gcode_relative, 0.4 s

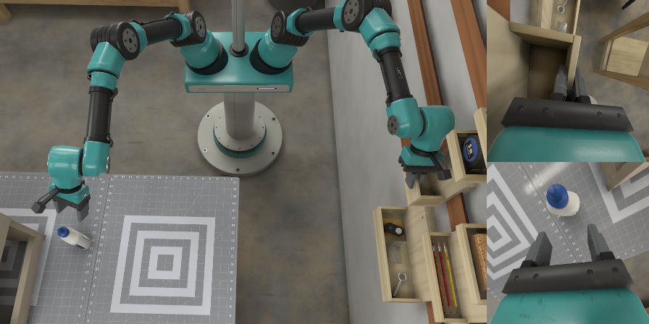R 803 -494 151, 46 -19 -87, -37 -93 0, 62. L 749 495 239, 55 -1 -84, -3 -100 0, 9. Camera 1121 9 1253, -39 1 -92, 1 100 0

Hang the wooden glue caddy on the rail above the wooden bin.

T2 G91 G1 X0.4 Y-0.1 Z-6.9 A0.0 B0.0 C0.0 S0.0
